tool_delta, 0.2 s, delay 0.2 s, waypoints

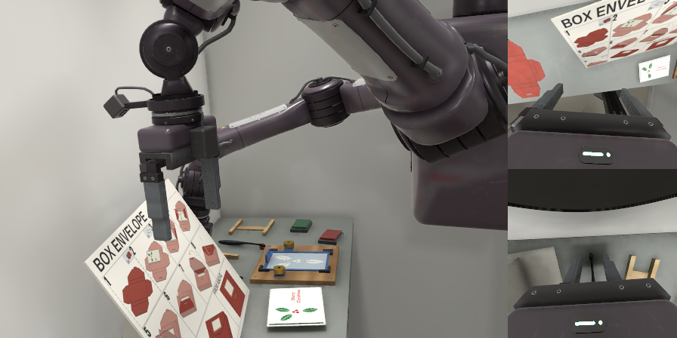R -194 476 1094, -24 97 5, 17 0 99, 38. L -99 201 623, 1 100 0, 43 0 90, 110. Base. Camera 511, -2 23 97, 100 8 0

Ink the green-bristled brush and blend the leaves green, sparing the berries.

R496499511 L500500500500501501500 B500500500
